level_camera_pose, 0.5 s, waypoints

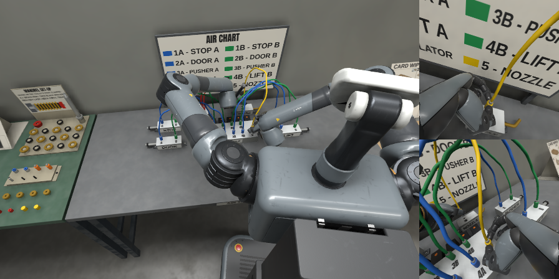R 179 786 716, -58 67 46, 72 16 68, 2, tips 17 33 108, 25 57 109, 6 45 63, -14 44 56. L 155 779 901, 71 66 26, 48 -18 -86, 1, tips 17 -34 108, 25 -57 109, 6 -45 63, -14 -43 56. Base. Camera 854, -2 77 64, 100 3 0
R545696429442567546572516568002t500500500i500500500m500500500r500500500 L539695475571566526548482414001t500500500i500500500m500500500r500500500 B500500500

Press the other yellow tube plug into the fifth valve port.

R544697429442567546572516568000t503511496i499489493r500500501 L539695475571566526548482414000t503489495i499512492
